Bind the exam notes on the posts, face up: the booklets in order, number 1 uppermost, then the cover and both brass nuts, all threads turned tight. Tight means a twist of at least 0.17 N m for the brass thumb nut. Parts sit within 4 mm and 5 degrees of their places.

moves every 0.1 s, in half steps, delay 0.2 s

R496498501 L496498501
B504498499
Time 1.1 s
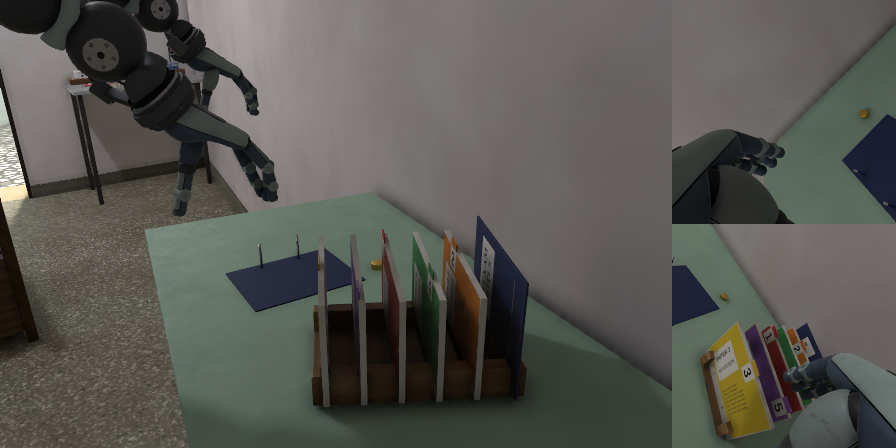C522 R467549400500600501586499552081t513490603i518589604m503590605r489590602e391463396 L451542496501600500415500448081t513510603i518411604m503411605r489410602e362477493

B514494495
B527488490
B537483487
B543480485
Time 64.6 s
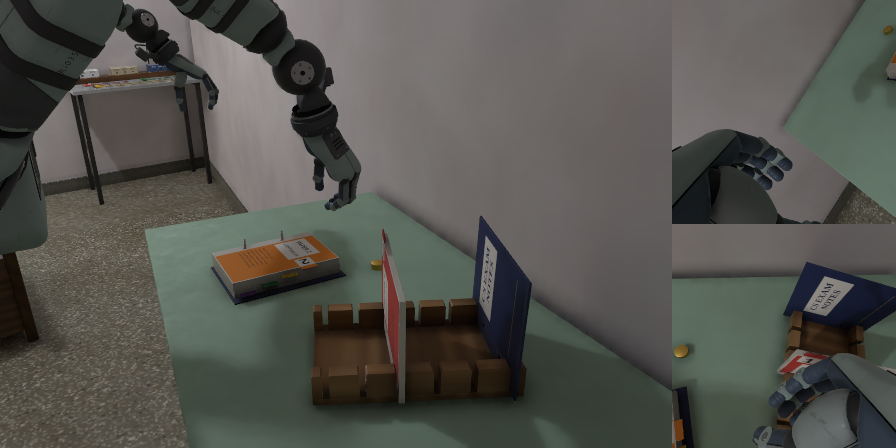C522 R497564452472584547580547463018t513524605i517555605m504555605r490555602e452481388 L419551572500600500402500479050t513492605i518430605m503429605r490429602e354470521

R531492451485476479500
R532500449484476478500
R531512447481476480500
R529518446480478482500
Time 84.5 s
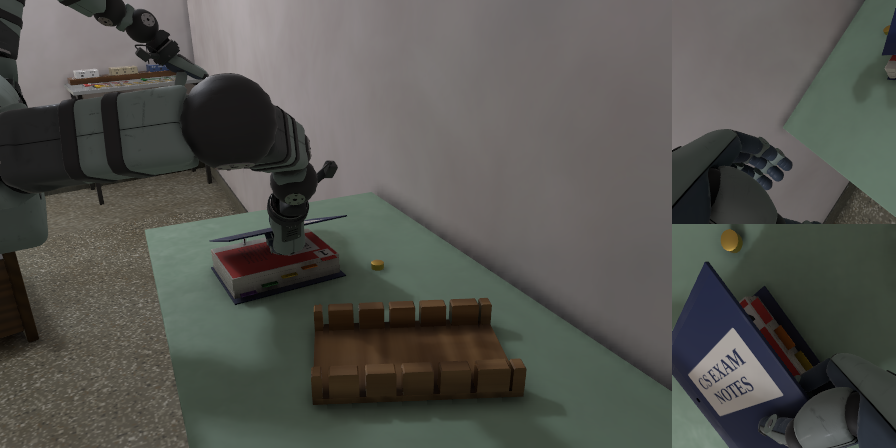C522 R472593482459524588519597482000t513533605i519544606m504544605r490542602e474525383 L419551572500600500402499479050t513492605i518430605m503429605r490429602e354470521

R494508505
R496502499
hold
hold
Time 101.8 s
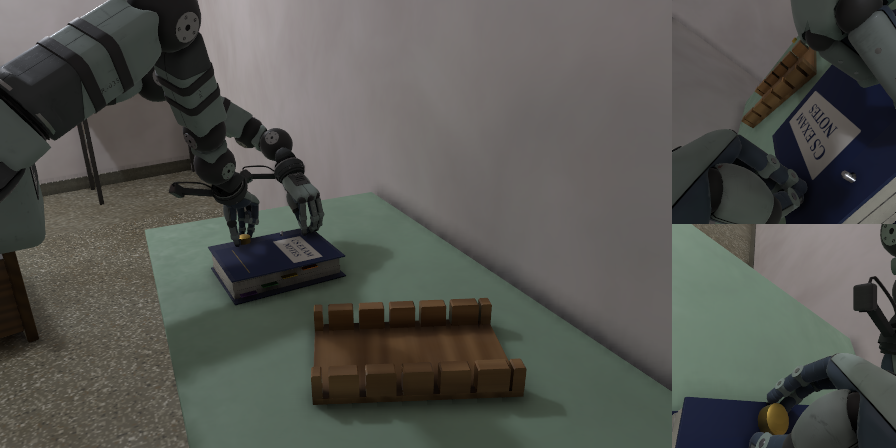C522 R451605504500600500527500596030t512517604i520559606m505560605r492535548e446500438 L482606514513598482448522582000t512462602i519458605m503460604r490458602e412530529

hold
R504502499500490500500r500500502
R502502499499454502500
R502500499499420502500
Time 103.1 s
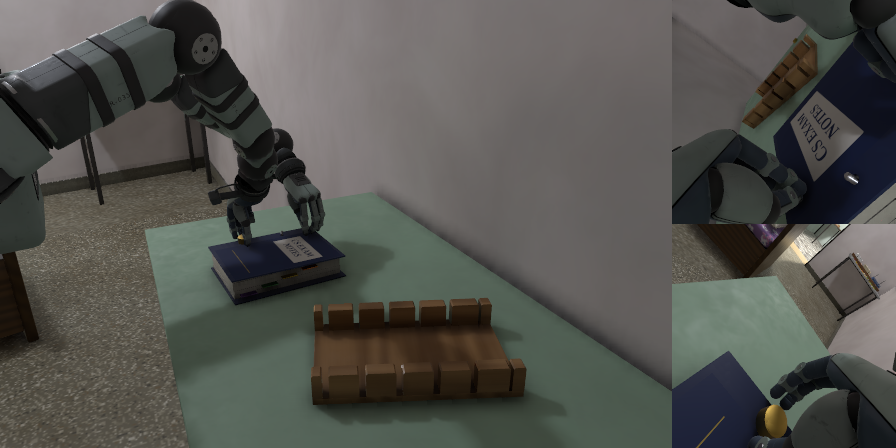C522 R451605504501600500453500588035t512515604i520563606m505563605r492533555e453507436 L482606513513597482448522582000t511460602i518458605m503460604r490458602e412530529

R504502501
hold
hold
R503502503
R518502522499500502500
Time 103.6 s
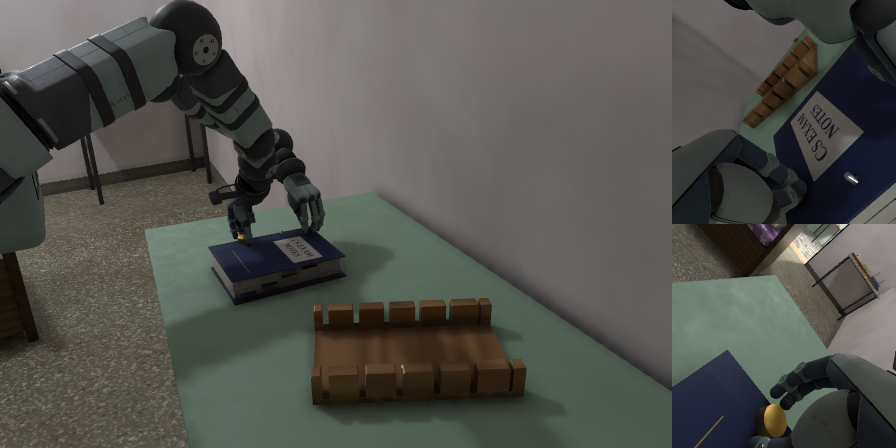C522 R451605504501600500453500588035t512515604i520563606m505563605r492534555e453508436 L482606513513597482448523582000t511460602i518458605m503460604r490458602e412530529

R524502538
R489502522
R449502489
R447500459
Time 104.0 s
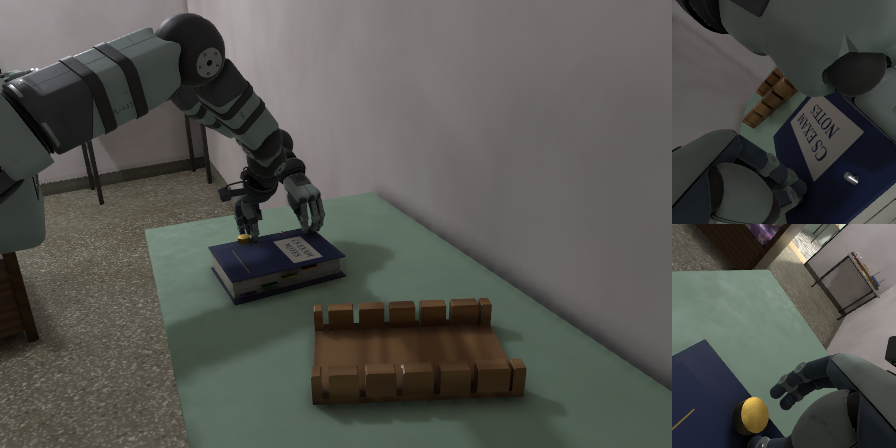C522 R454605510500600500453500588035t512515604i520563606m505563605r492534555e453512438 L482606513513597482448523582000t511460602i518458605m503459604r490458602e412530529

R465500444t509506501
R511500455t508508500
R551502476499502502500t503504500
R566502509t500501500
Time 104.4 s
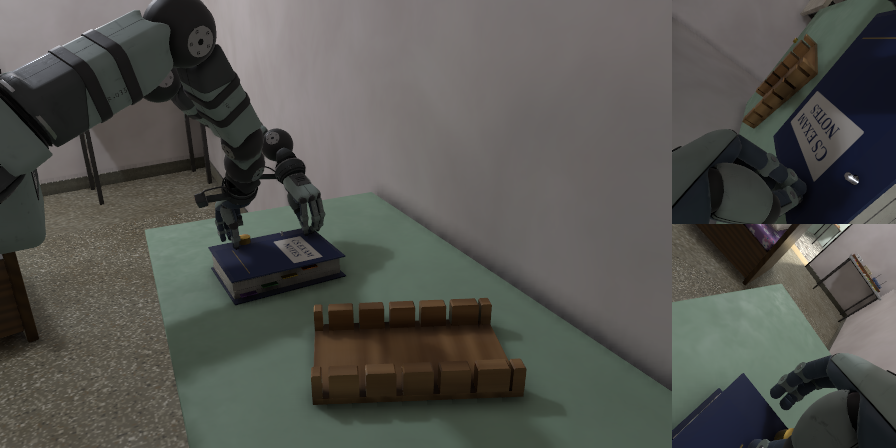C522 R446605501500600500453500588035t512515605i520563606m505563605r492534555e451505436 L482606513513597482448523582000t511460602i518458605m503459604r490458602e412530529

R562502537
R533504550t499499500m498493499
R490502547t499499500i498495499 L492532500
R452500521i499499500m500499500
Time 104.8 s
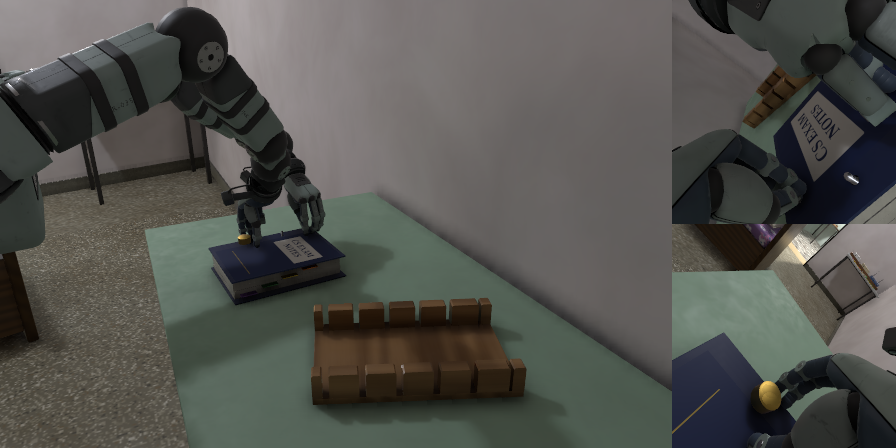C522 R457605506499600499453500588034t513517605i521564606m505563605r492534555e454512436 L482606513513597482448523582000t511460602i518458605m503459604r490458602e412531529

R436500489e487474502
R447498461
R464500445501498502500t509505500m500501500
R511498455t506507500
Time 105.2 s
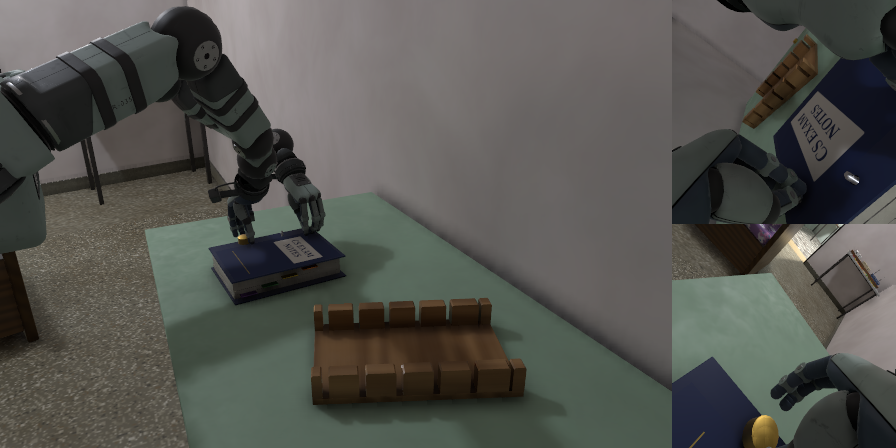C522 R447606505500600499454500589039t508510605i520563606m505562605r492534555e452507437 L482606513513597482448522582000t511460602i518458605m503459604r490458602e412530529

R551500478t502502500
R564502511t500501500
R561502539t499500500
R533504550m499494499
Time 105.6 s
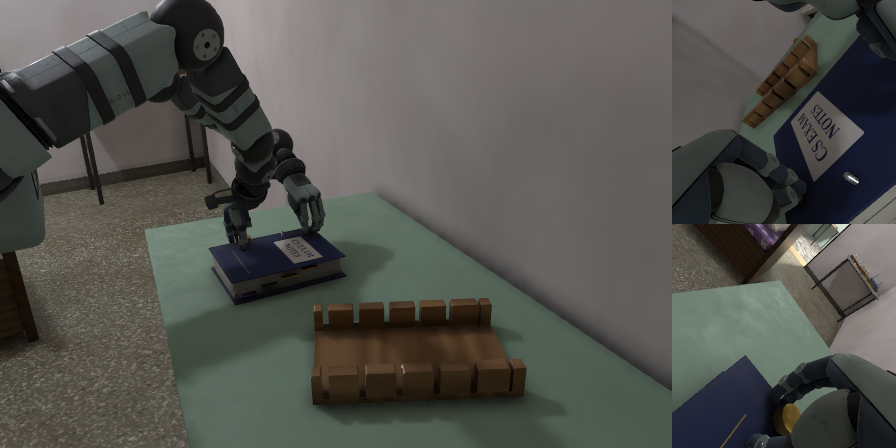C522 R453605501499600500453499588037t513516605i520564606m506568606r492534555e455508434 L482606513513597482448523582000t511460602i518458605m503459604r490458602e412531529

R493502546
R452500519m500499500
R434500489
R447500461
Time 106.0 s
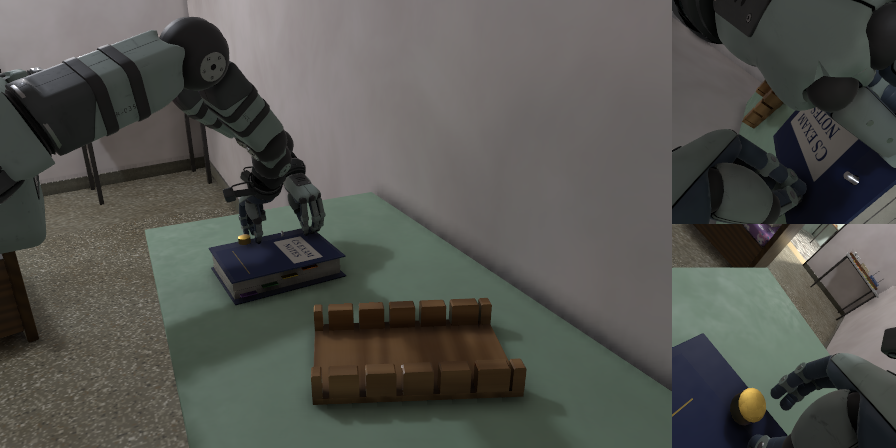C522 R454605510499600500453500588034t513516605i520563606m505563605r492534555e454513437 L482606513513597482448523582000t511460602i518458605m503459604r490458602e412530529

R464500445t509506501
R513498456t506507500
R551500478t502502500
R564502511
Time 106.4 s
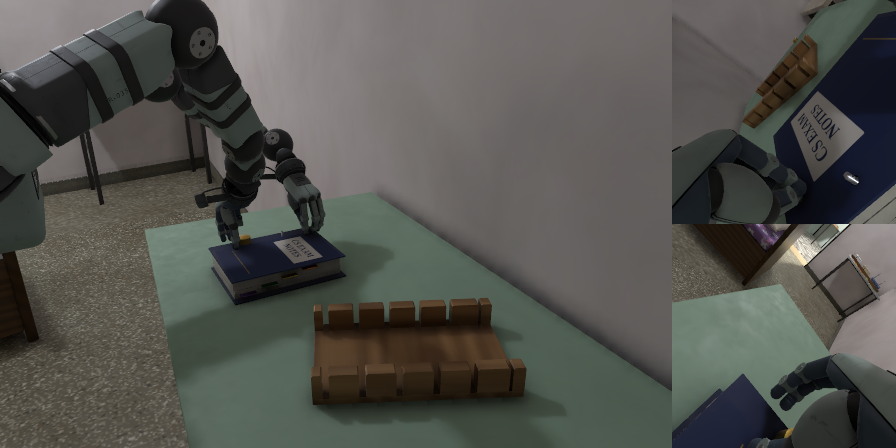C522 R447605500500600500453500588034t513516605i520563606m505562605r492534555e453505435 L482606513513597482448523582000t511460602i518458605m503459604r490458602e412531529

R561502539t499499500
R533504550
R491502545i499496499
R452500521
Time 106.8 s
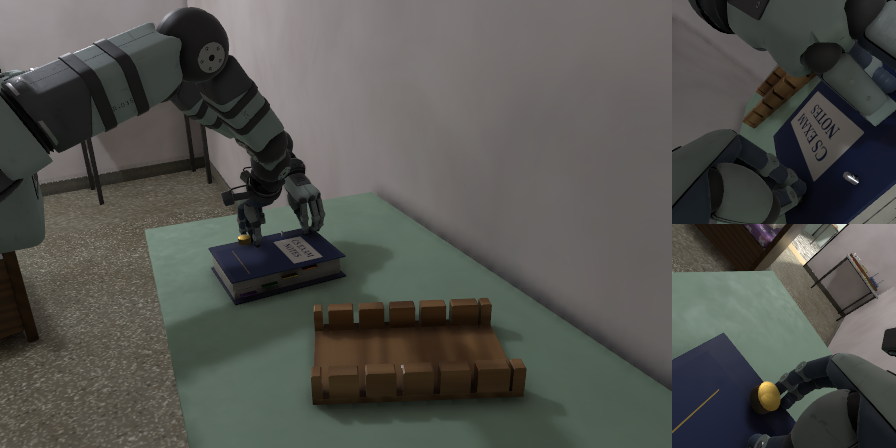C522 R457605505500600500453500588035t513516605i520564606m505563606r492534555e455510435 L482606513513597482448523582000t511460602i518458605m503459604r490458602e412531529

R436500491
R447500461
R464500445t509506500
R511498455t507507500
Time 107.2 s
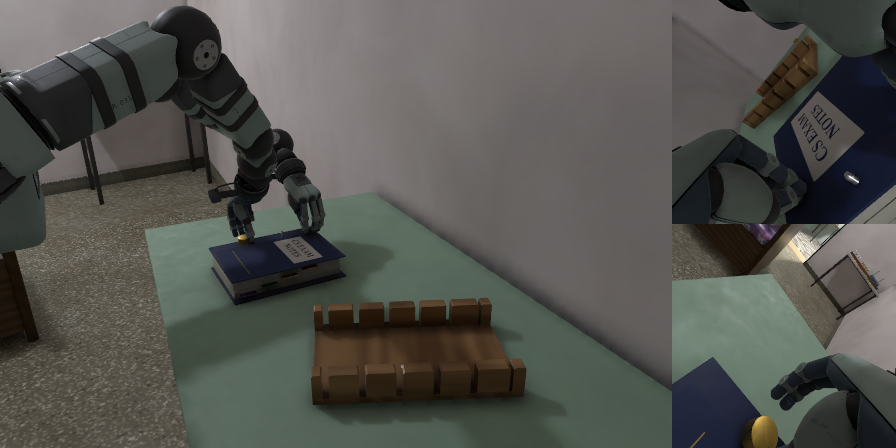C522 R447606505500600500453500588040t508510605i520562605m505563605r492534555e451507438 L482606513513597482448523582000t511460602i518458605m503459604r490458602e412530529

R551500476t502502500
R564502511
R559502534t499500500
R520504525
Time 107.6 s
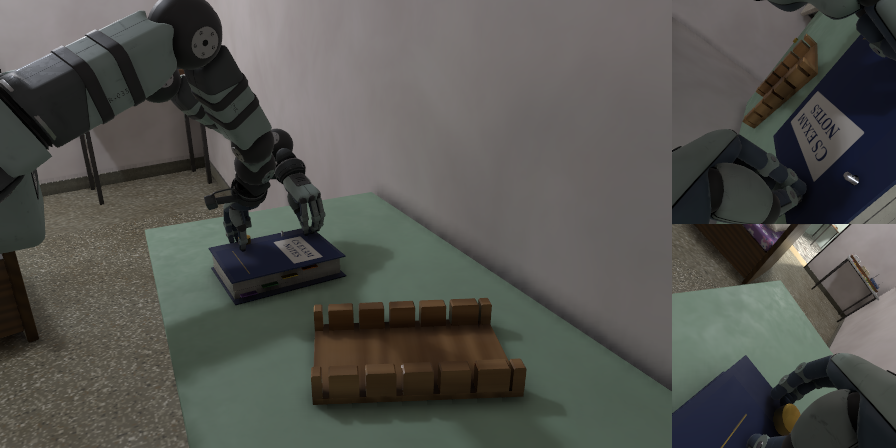C522 R451605500499600500453499588036t514516605i520562605m506567606r492534555e453506434 L482606513513597482448523582000t511460602i518458605m503459604r490458602e412531529

R475502505e494496505
R470500497
R488500498
hold
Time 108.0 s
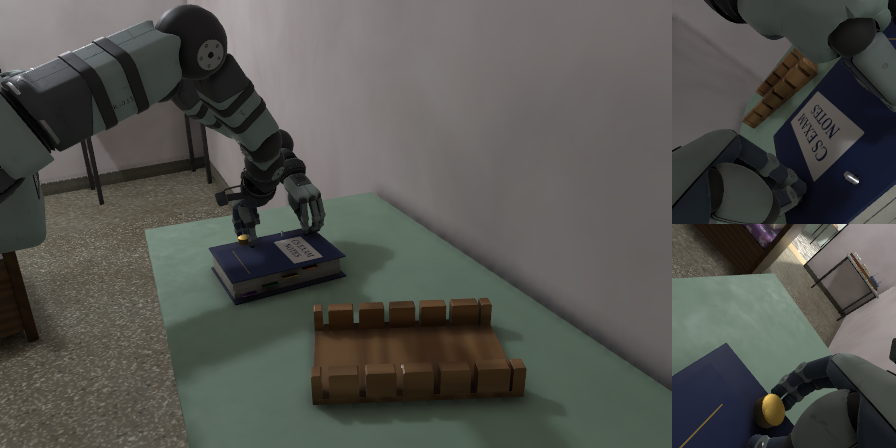C522 R452605504500600500453500588034t513516605i520562605m505562605r492534555e454509435 L482606513513597482448523582000t511460602i518458605m503459604r490458602e412530529

hold
R515500525
R522500544
R487500523
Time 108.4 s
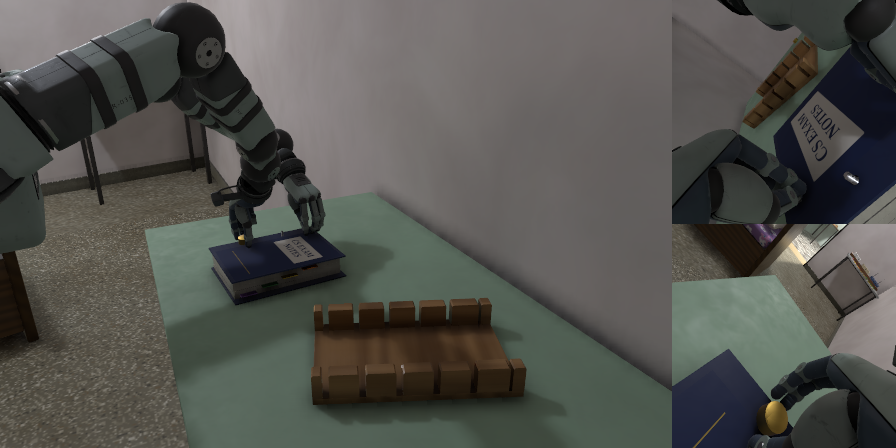C522 R453605506500600500453500588033t513516605i520562605m505562605r492534555e454510436 L482606513513597482448522582000t511460602i518458605m503459604r490458602e412530529

R447500490
R447500461
R464500445t510505500
R511498455t507508500
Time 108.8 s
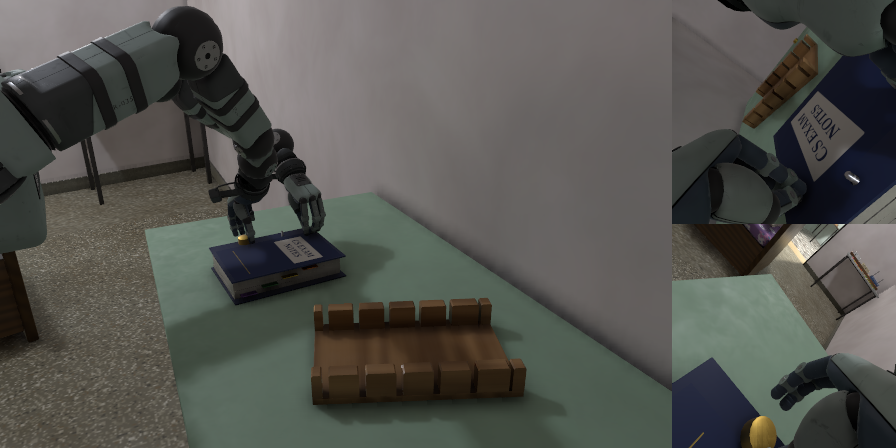C522 R449605507500600500453500588041t504508604i520562605m505562605r492534555e452509438 L482606513513597482448523582000t511460602i518458605m503459604r490458602e412530529

R549500475t502502500
R564502511
R561504539t499499500
R533504550499502498500i500499500
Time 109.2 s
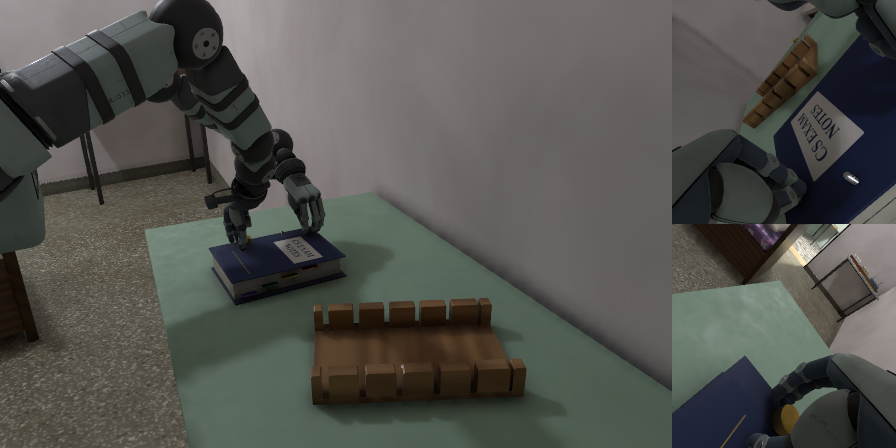C522 R453605501499600500453499588036t514516604i520563605m506568606r492534555e455508434 L482606513513597482448523582000t511460602i518458605m503459604r490458602e412531529

R493502546
R452500521
R434500489
R447498461t501501500
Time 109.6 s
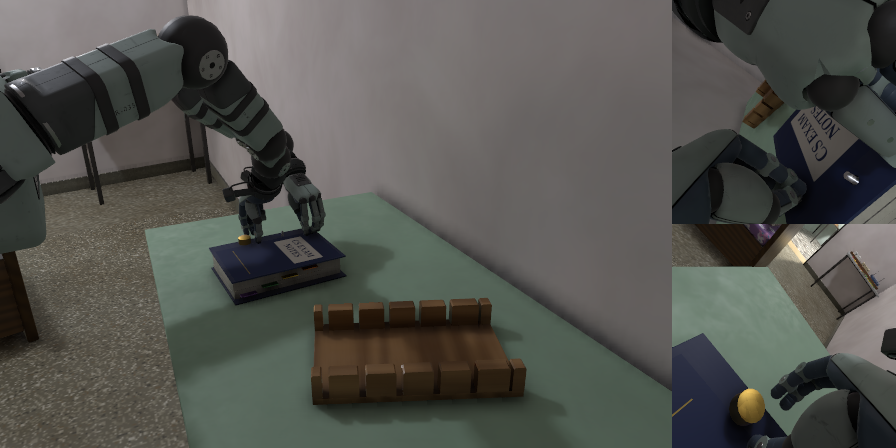C522 R455605510500600500453500588034t513516604i520563605m505563605r492534555e454512438 L482606513513597482448523582000t511460602i518458605m503459604r490458602e412530529

R464498445t509506501
R511498455t506507500
R551502478t501502500
R564504511
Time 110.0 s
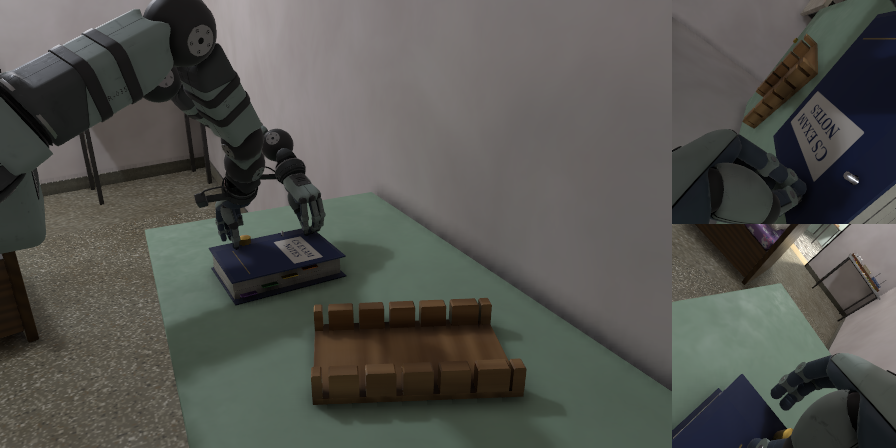C522 R446605501500600500453500588035t513515605i520562605m505563605r492534555e451505436 L482606513513597482448523582000t511460602i518458605m503459604r490458602e412530529

R561502539
R533502550m499494499
R492502548
R452500521
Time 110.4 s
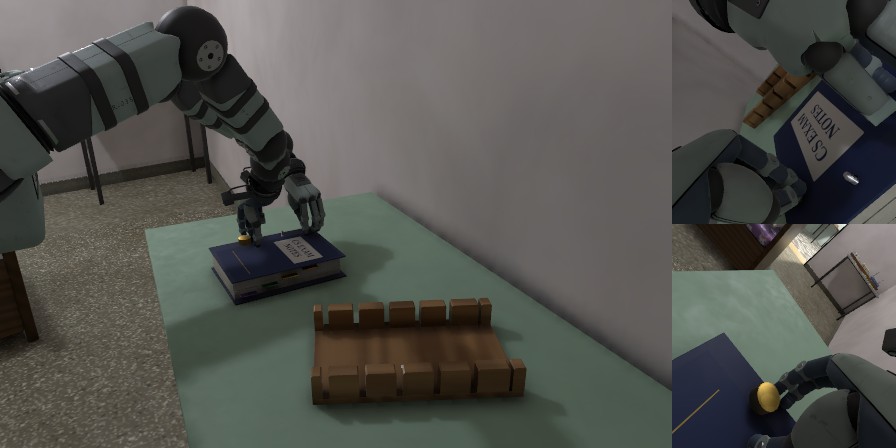C522 R457605506500600500453500588034t513516605i520563605m505563606r492534555e454511436 L482606513513597482448523582000t511460602i518458605m503459604r490458602e412530529

R434500489e485474502
R447500461
R464500445t510506500
R511498455
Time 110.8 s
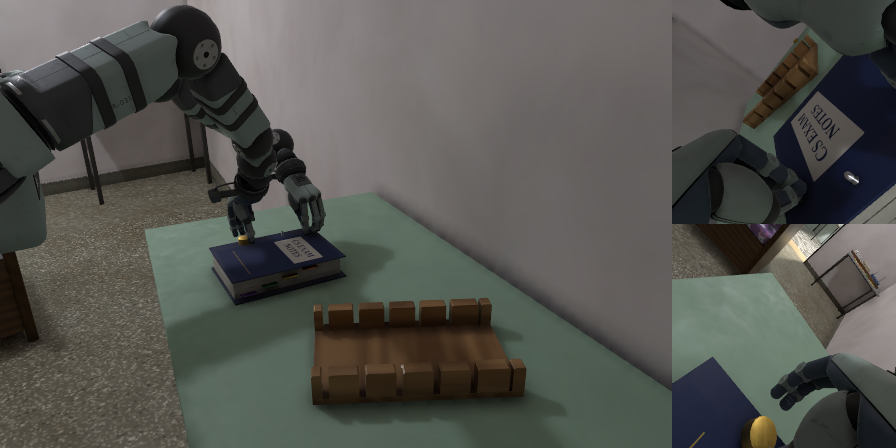C522 R449606507501600500454501589041t504508604i520563605m505562605r492534555e451509438 L482606513513597482448523582000t511460602i518458605m503459604r490458602e412530529

R549500477t502502500
R564502511t499500500
R561502539t499500500
R533502550
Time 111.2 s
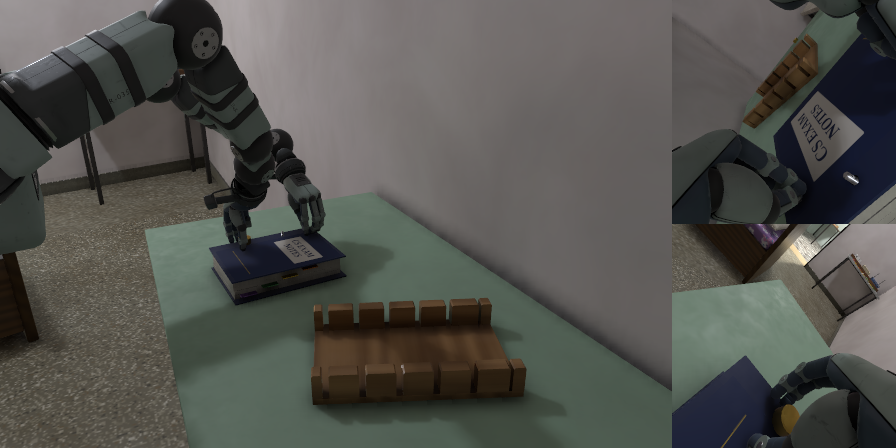C522 R453605501500600500453500588037t513516604i520563605m506568606r492534555e454507434 L482606513513597482448523582000t511460602i518458605m503459604r490458602e412531529

R491502545
R452500521
R436500491
R447500461
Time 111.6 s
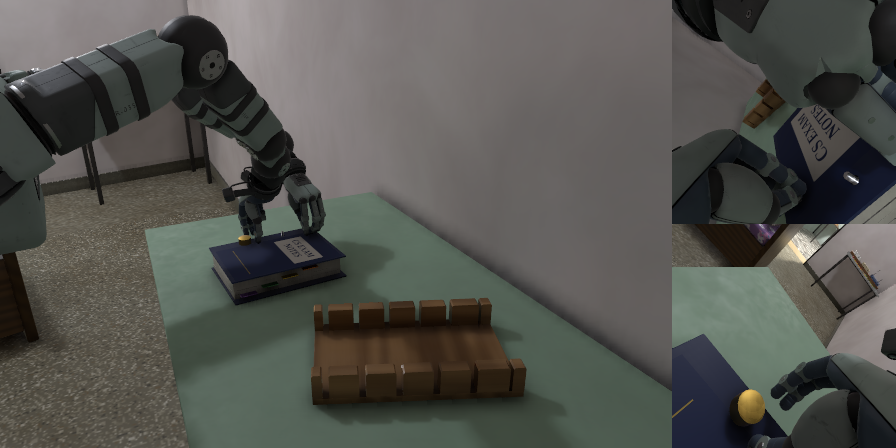C522 R453605509500600500454500589035t511515604i520563605m505562605r492534555e452511438 L482606513513597482448523582000t511460602i518458605m503459604r490458602e412530529

R464500445t510506501
R509498455t507507500
R549500477t502502500
R564502511t499500500
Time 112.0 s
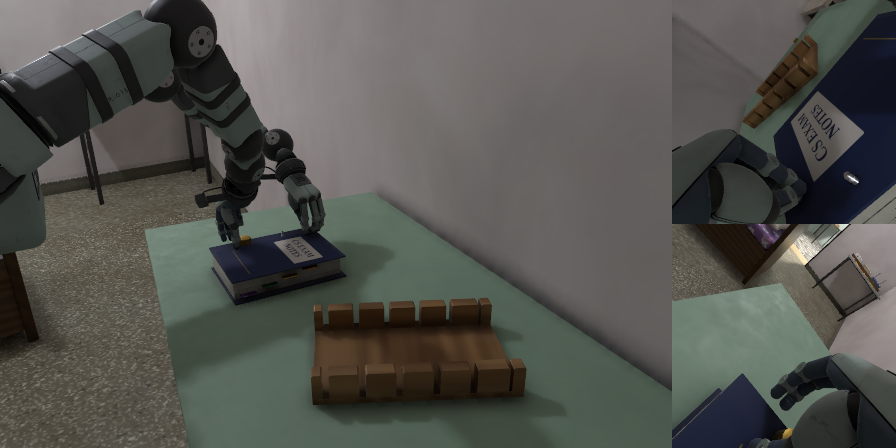C522 R447605500500600500453500589034t513516605i520563605m505562605r492534555e452505435 L482606513514597482448523582000t511460602i518458605m503459604r490458602e412531529

R561502535
R519502527
R474502505
R468500497
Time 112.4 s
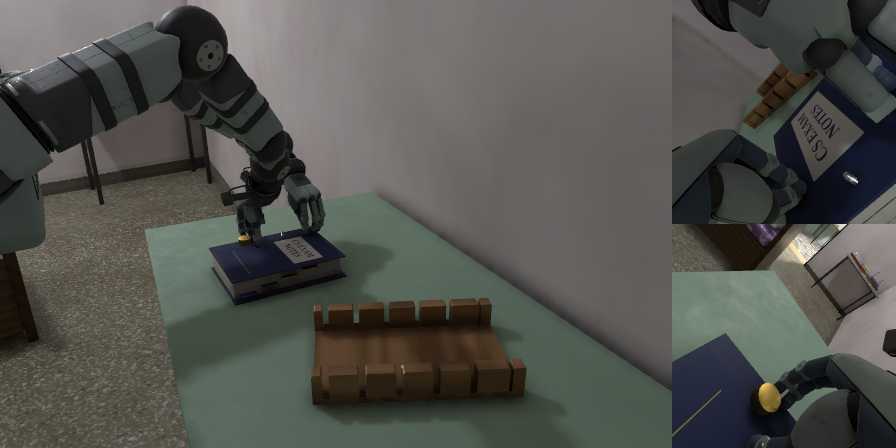C522 R456605504500600500453500588035t513516604i520564605m505563605r492534555e454510435 L482606513513597481448523582000t511460602i518458605m503459604r490458602e412530529

hold
R500500500
hold
R503500505
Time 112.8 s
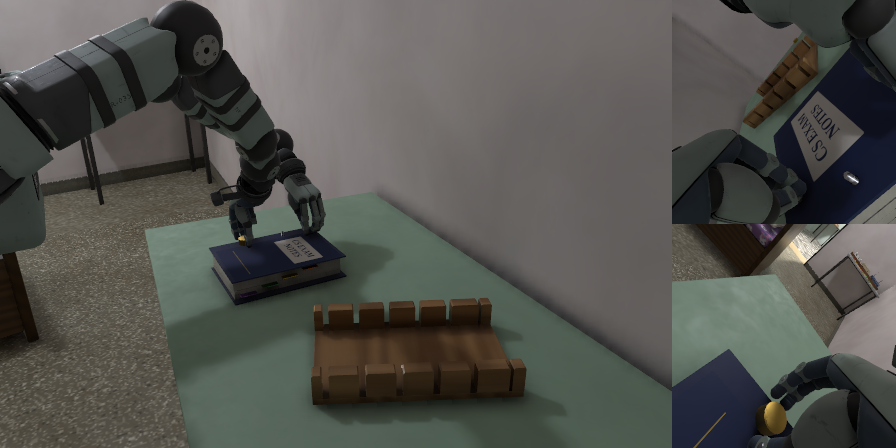C522 R452605504500600500453500589034t512516605i520563605m505562605r492534555e453508436 L482606513513597482448523582000t511460602i518458605m503459604r490458602e412531529

R515500525
R521502542
R487502523
R448500491
R447498461
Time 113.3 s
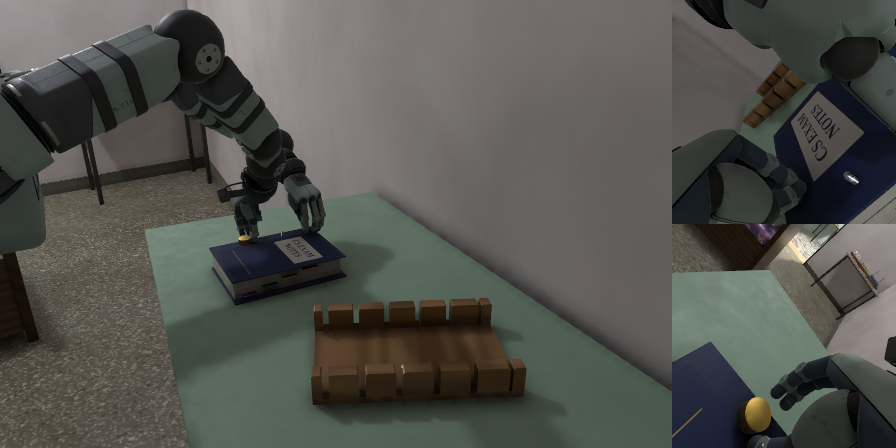C522 R454605509500600500453500588034t512516605i520563605m505562605r492534555e453511438 L482606513513597482448523582000t511460602i518458605m503459604r490458602e412530529

R462500445t509505500
R511498457t507507500
R549500477499500502500t502502500
R564502511
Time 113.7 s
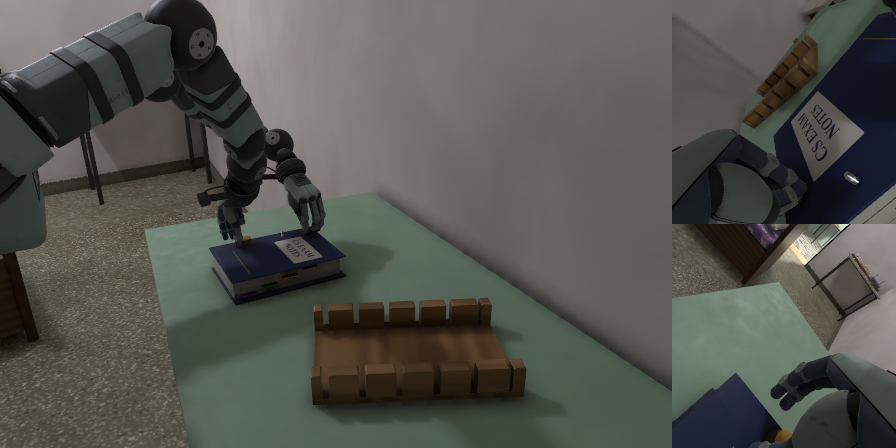C522 R446605501500600500453500588035t512515604i520563605m505562605r492534555e452505435 L482606513514597482448523582000t511460602i518458605m503459604r490458602e412531529

R561502539t499500500
R533502550
R491502545
R452500521
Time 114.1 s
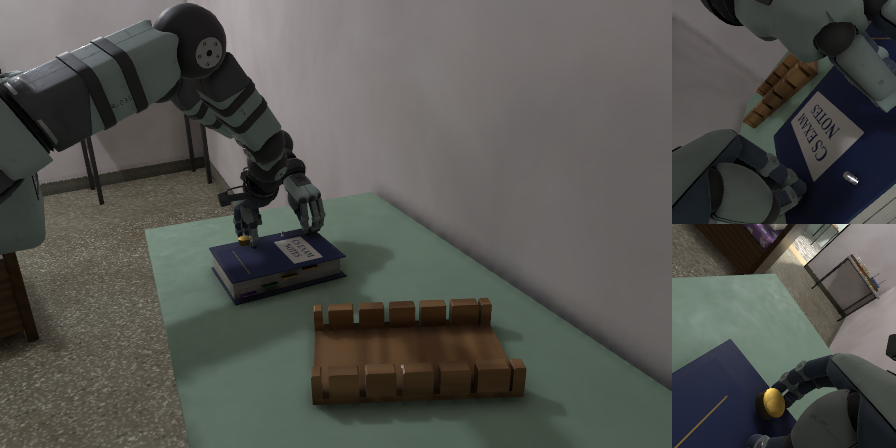C522 R458605505500600500453500588035t513516604i520564605m505563606r492534555e454512436 L482606513513597482448523582000t511460602i518458605m503459604r490458602e412530529

R434500491e487474502
R447500461
R464500445t509506501
R511498455t507508500
